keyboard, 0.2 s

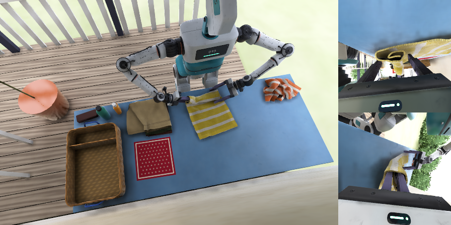R 123 1235 590, 86 50 15, 49 -87 9, 14. L 297 1267 640, -85 48 -20, 23 0 -97, 96. Base. Camera 1296, -3 93 37, 100 3 0

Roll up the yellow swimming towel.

L> a3 f3
